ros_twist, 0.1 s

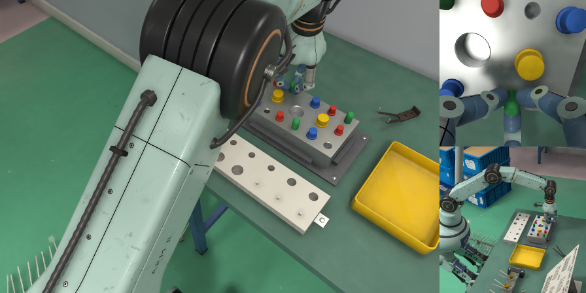R 600 124 65, 0 1 -100, 40 92 1, 10, tips 0 -13 146, 11 6 146, -12 6 147. Base. Camera 95 -108 591, 42 39 -82, 65 -76 -2

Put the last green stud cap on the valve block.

twist: {linear: {x: 0.005, y: 0.000, z: 0.025}, angular: {x: 0.00, y: 0.00, z: 0.00}}
gripper: {position: 0.014}
thumb: {thumb_x: 0.000, thumb_y: -0.027, thumb_z: 0.001}
index: {index_x: 0.022, index_y: 0.012, index_z: 0.002}
middle: {middle_x: -0.018, middle_y: 0.012, middle_z: -0.003}
cmd_vel: {linear: {x: 0.000, y: 0.000}, angular: {z: 0.00}}
